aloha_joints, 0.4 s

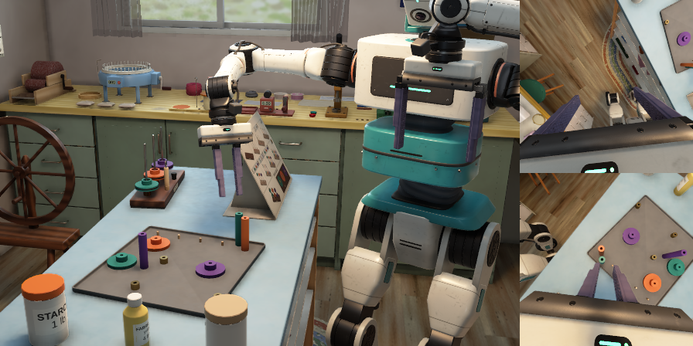R joints 111 91 -118 121 -85 64 -26, 390 -345 894, 22 30 -93, 80 -60 0, 32. L joints 122 39 -96 102 -62 98 -116, 410 161 1101, 0 0 -100, 0 -100 0, 128. Torso joints 348. Base. Camera 1489 536 1419, -77 -55 -32, -59 81 1
[2.135, 0.677, -1.679, 1.787, -1.089, 1.718, -2.018, 1.00, 1.929, 1.591, -2.059, 2.105, -1.480, 1.118, -0.453, 0.25, 0.348, 0.000, 0.000, 0.000]

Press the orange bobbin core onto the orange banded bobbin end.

[2.135, 0.677, -1.679, 1.787, -1.088, 1.718, -2.018, 1.00, 1.850, 1.393, -2.071, 2.072, -1.453, 1.006, -0.491, 0.25, 0.348, 0.000, 0.000, 0.000]
